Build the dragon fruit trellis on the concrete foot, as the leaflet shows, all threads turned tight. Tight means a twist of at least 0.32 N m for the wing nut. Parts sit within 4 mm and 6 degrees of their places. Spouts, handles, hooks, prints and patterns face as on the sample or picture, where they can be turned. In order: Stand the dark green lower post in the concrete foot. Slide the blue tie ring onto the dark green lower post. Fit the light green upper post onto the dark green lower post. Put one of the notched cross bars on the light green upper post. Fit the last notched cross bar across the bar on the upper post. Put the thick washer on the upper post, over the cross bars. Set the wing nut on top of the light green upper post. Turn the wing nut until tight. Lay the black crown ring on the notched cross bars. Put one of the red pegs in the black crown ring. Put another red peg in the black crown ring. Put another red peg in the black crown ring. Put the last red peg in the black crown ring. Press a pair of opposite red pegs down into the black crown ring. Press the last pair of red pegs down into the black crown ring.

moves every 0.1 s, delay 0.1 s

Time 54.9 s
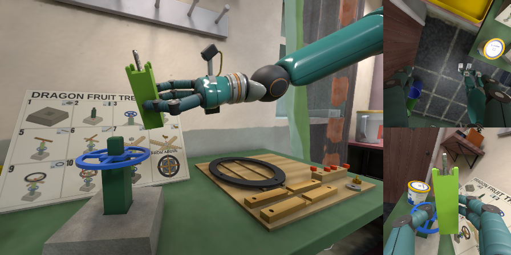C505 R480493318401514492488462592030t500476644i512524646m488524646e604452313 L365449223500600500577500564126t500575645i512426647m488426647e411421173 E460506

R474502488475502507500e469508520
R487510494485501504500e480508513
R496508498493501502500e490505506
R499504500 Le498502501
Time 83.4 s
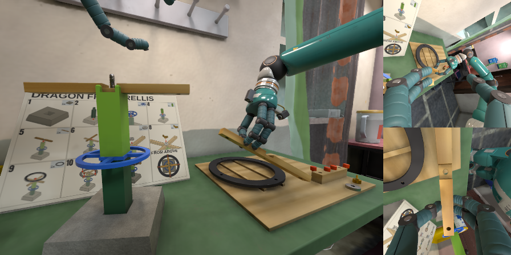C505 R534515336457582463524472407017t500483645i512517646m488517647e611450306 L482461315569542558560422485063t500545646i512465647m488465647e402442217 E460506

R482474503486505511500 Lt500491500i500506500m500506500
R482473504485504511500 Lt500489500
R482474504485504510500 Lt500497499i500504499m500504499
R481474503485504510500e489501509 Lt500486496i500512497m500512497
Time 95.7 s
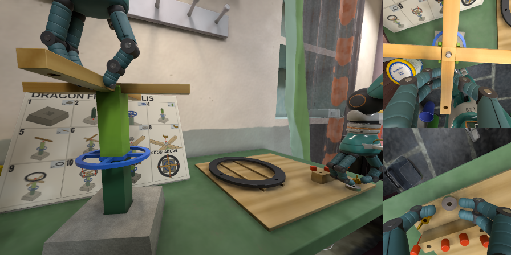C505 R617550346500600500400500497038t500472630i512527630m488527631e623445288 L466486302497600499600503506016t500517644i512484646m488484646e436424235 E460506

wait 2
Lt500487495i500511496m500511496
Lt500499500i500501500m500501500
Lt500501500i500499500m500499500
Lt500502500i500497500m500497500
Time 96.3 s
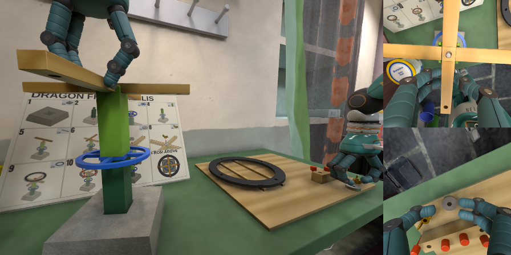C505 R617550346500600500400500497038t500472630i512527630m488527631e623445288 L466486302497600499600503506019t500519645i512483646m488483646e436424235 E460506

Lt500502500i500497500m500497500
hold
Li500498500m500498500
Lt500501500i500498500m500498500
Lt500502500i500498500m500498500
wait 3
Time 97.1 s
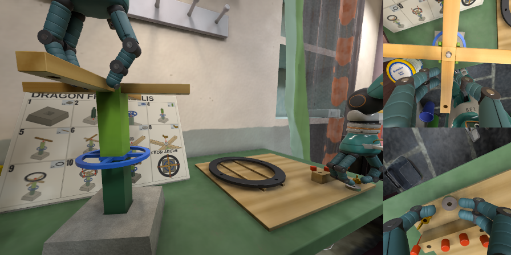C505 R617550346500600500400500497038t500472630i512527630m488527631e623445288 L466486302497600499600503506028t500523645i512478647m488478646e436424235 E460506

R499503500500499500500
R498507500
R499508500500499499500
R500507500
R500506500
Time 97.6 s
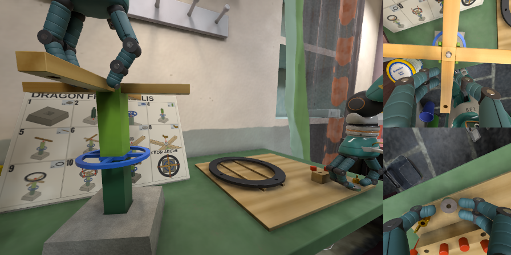C505 R617552346501600500400501496038t500472630i512527630m488527631e622446289 L466486302497600499600503506028t500523645i512478647m488478646e436424235 E460506

R500504500
R500502500
hold
hold
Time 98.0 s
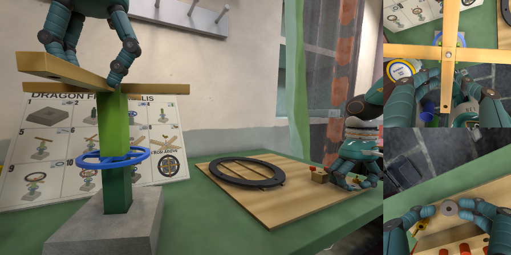C505 R617554346501600500400501496037t500472630i512527630m488527630e622446290 L466486302497600499600503506028t500523645i512478647m488478646e436424235 E460506

hold
Ri500500501
hold
Rt500505500i500495501m500495501
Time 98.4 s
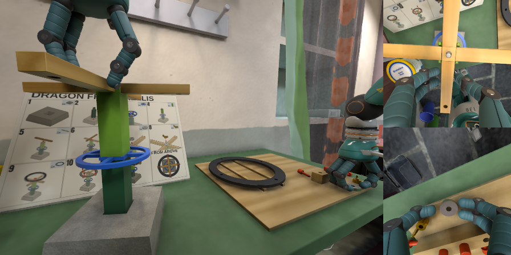C505 R617554346501600500400501496037t500472630i512527630m488527630e622446290 L466486302497600499600503506028t500523645i512478647m488478646e436424235 E460506

Ri500495500m500495500
Ri500495500m500495500
Rt500503500i500495500m500495500
Ri500495500m500495500
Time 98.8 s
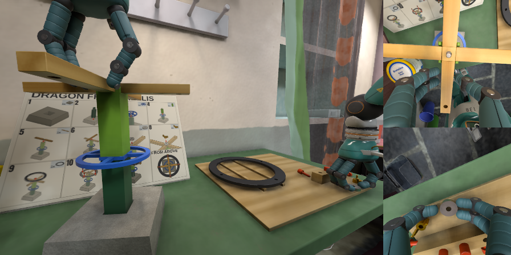C505 R617554346501600500400501496029t500477630i512522631m488522631e622446290 L466486302497600499600503506028t500523645i512478647m488478646e436424235 E460506

Rt500502500i500495500m500495500
Rt500499499i500500499m500499499
Rt500501498i500499499m500499499
Rt500504497i500498498m500498498
Ri500497499m500497499
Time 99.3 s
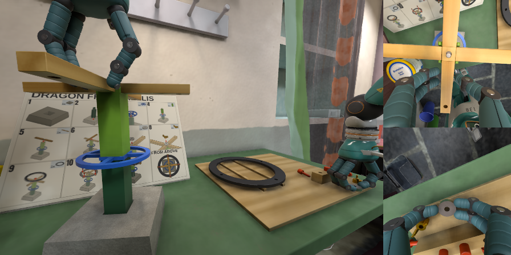C505 R617554346501600500400501496025t500477629i512519630m488519630e622446290 L466486302497600499600503506028t500523645i512478647m488478646e436424235 E460506

Rt500505499i500496499m500496499
hold
Ri500496499m500495499
hold
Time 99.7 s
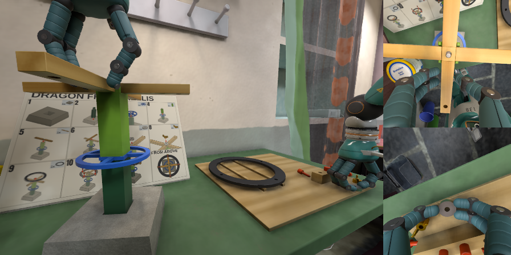C505 R617554346501600500400501496023t500478629i512519630m488519630e622446290 L466486302497600499600503506028t500523645i512478647m488478646e436424235 E460506

Rt500505498m500495498
R500499500 L500498500t500496500i500505500m500505500
R500495500 L500490500501499500500
R500489500 L500482500501495499500t500496500i500505500m500505500
R500483500500499500500 L500483500502485498500t500496500i500505500m500505500e504490494
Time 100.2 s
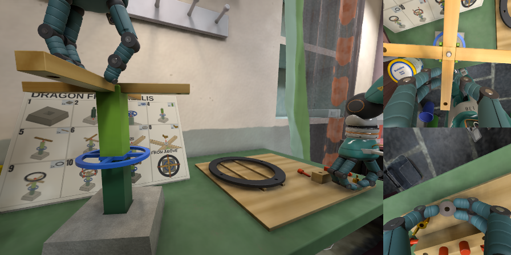C505 R617552346501600500400501496023t500478629i512518630m488519631e622446289 L466483302497600500600503507021t500520645i512482647m488482647e436423234 E460506

R495479498499498501500 L499487500503476496500t500496500i500505500m500505500e501489491
R481473496500496501500 L496489501503472494500t500496500i500505500m500505500
R468470493500494500500 L492491503502470494500t500496500i500505500m500505500
R460472490499494499500e502495488 L489497504502470493500t500496500
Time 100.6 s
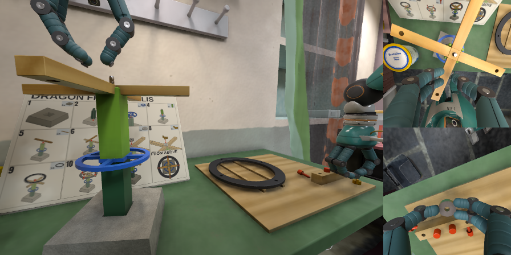C505 R611542345500600501400500491023t500478629i512518630m488519631e624444284 L465478303503600504590495543011t500515645i512487647m488487647e436420231 E460506

R457472491500494500500e502498490 L488497505502471493500t500497499i500503499m500503499
R457472491500494501500 L488499505501471493500t500500501i500501500m500501500
R457472490500494501500 L488498506500470493500t500496499i500503499m500503499
R457473490500494500500 L488500506500471492500t500489496i500509497m500509497e495498495
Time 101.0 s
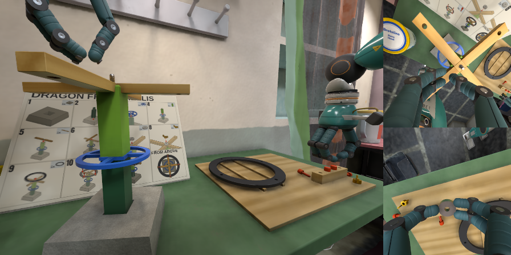C505 R593529341500600501402501482023t500478629i512518630m488519631e624441280 L460476305511599509561486578005t500512645i512490646m488490646e432419228 E460506

R456472491499494500500 L487501506500471491500t500499500i500499500m500499500e494498495
R456472491499494501500 L487500505499471491500i500497501m500497501e493499494
R456473490500494501500 L487500505498471491500e494500496
R457472490500494501500 L488499506498471490500
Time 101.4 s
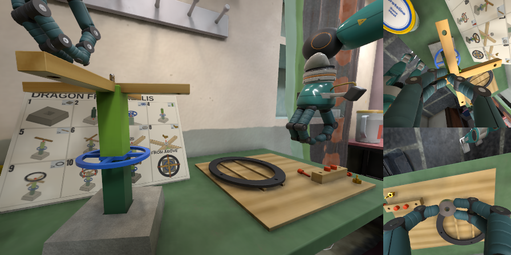C505 R574517337500600501404501473023t500478629i512518630m488519631e623441282 L454476308518597514519482596001t500510645i512491646m488491646e430418226 E460506

R457473490499494500500 L488501506497471490500
R456472490499494500500 L487500506496471490500
R456473490499494501500 L487501505496472489500
R457473491500494501500 L488501505496473489500
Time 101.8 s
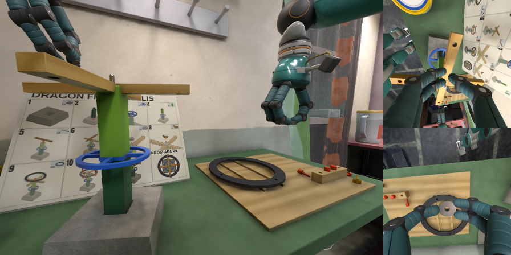C505 R555505332501600501407501464023t500478629i512518630m488519631e619443292 L449476310526595519473488596003t500511645i512491646m488491646e427419224 E460506

R456473490500494500500 L487501505495472488500
R455474490500494500500 L487501506494472488500
R454476490500494500500 L487501506494473488500
R454478490499493500500e458505535 L488502506493474487500e497503499
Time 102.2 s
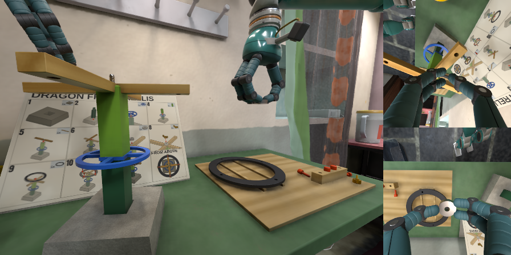C505 R535493328500600501410501456023t500478629i512518630m488519631e608448308 L444477313533591525435503576003t500511645i512491646m488491646e424420223 E460506

R454479489499493500500 L488502505493474487500
R453480489500494500500 L488502505492474487500
R453483489500494500500e452494520 L488502505492474486500
R451486489500494501500e452485512 L487503506491474486500
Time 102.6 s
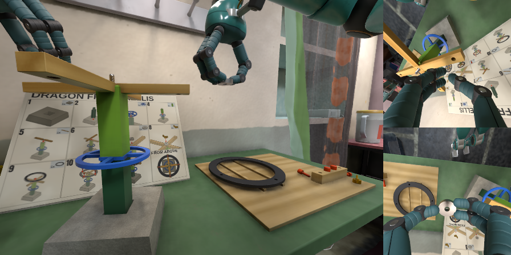C505 R514484324500600501415501447023t500478629i512518630m488519631e588449322 L438477315540587529413525543003t500511645i512490646m488491646e422422224 E460506

R450487489500494501500e454478505 L488503506491475485500
R450490489500494500500e455475500 L489504505491475485500
R450492489501494500500e453479498 L488505505490476485500
R450493488501494501500e455482495 L488504505489477485500
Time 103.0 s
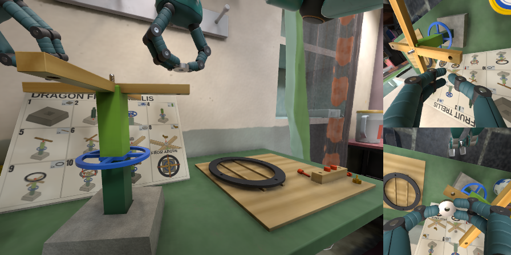C505 R492479319501600501420501440023t500478629i512518630m488519631e567440325 L434479318547582534413548503003t500511645i512490646m488491646e420425224 E460506

R451495489500494501500e454488494 L489506505489477484500
R453497490500494501500e455493493 L490506505490478485500
R459503491500495500500t500504499i500495498m500495497 L491509503490481487500
R475509494 L495508502493487491500
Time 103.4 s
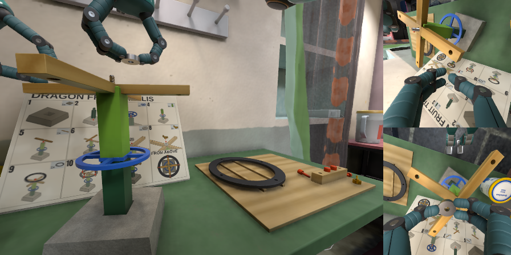C505 R471478314500600501426501433023t500478629i512518630m488519631e546435323 L429482320552576538431564467003t500511645i512490646m488491646e418430226 E460506

R489511498501498501500 L498507501496492494500e492507498
R498507500500499501500 Le493506498
hold
hold
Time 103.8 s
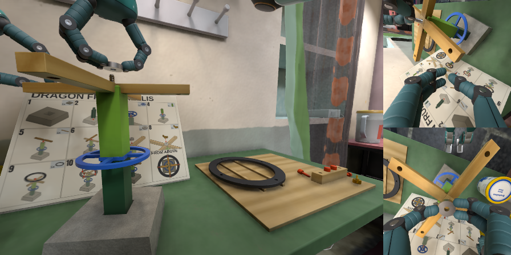C505 R466481313500600501428501431023t500478630i512518630m488518630e539436322 L428484320554574539440567456003t500511645i512490646m488491646e415432225 E460506

R500501500
hold
hold
R500501500501500499500
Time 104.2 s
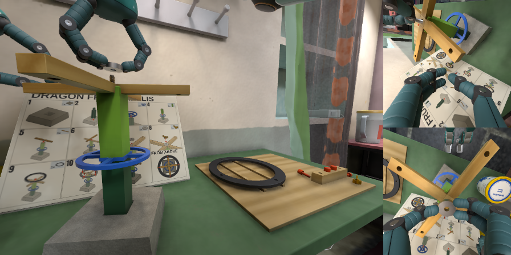C505 R466481313500600501428501431023t500478630i512518630m488518630e539436322 L428484320554574539440567457003t500511645i512490646m488491646e415432225 E460506

R499502500502500498500
R497504500502500497500
R497505500501500497500
R499505500501500498500
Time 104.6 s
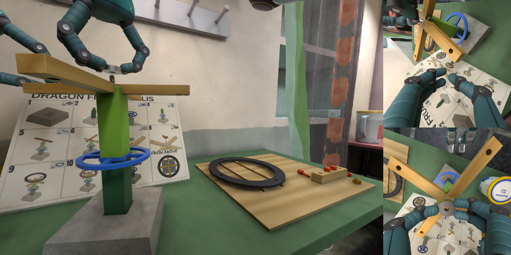C505 R466482313503600503428504431023t500478630i512518630m488518630e537436322 L428484320554574539440567457003t500511645i512490646m488491646e415432225 E460506

R500505500
R500506500
R500507500
R500507500
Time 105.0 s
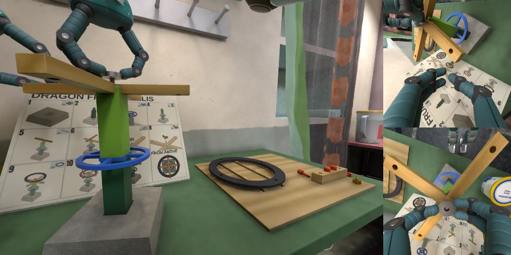C505 R465485313504600504428506431023t500478630i512518630m488518630e536437322 L428484320554574539440567457003t500511645i512490646m488491646e415432225 E460506

R500506500
R500504500
hold
hold
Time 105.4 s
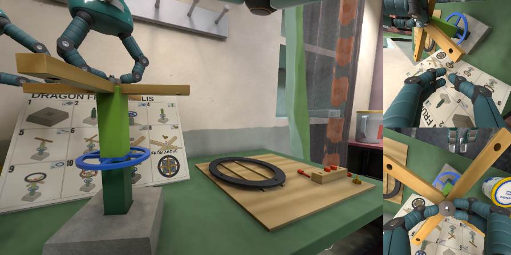C505 R466487313504600504428506431023t500478630i512518630m488518630e536438322 L428484320554574539440567457003t500511645i512490646m488491646e415432225 E460506

Ri500496498m500496498
Rt500502499i500498499m500498499
Rt500499500i500501500m500501500
Rt500498500i500502500m500502500
Rt500497500i500503500m500503500
Rt500496500i500504500m500504500
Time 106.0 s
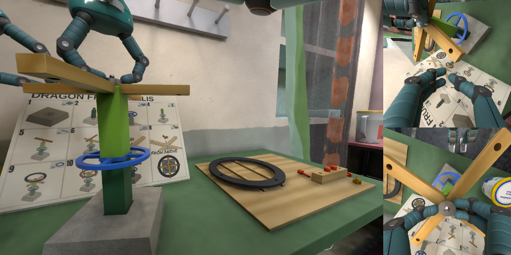C505 R466487313504600504428506431026t500476630i512519631m488519631e536438322 L428484320554574539440567457003t500511645i512490646m488491646e415432225 E460506

Rt500497500i500505500m500505500
Rt500499500i500504500
hold
hold
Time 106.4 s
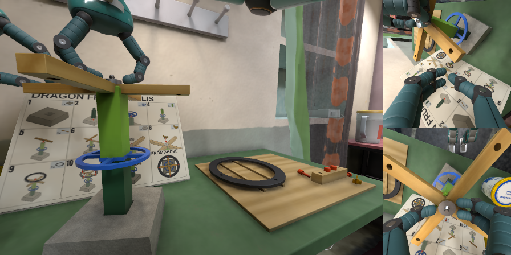C505 R466487313504600504428506431034t500473630i512524631m488524631e536438322 L428484320554574539440567457003t500511645i512490646m488491646e415432225 E460506

hold
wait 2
R500494500
R500486500
R500482500
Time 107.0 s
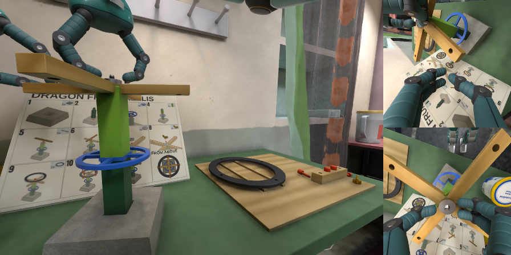C505 R466485313504600504428506431035t500473630i512525631m488525631e536438322 L428484320554574539440567457003t500511645i512490646m488491646e415432225 E460506

R500483499e500490495
R500488499e501490495
hold
hold
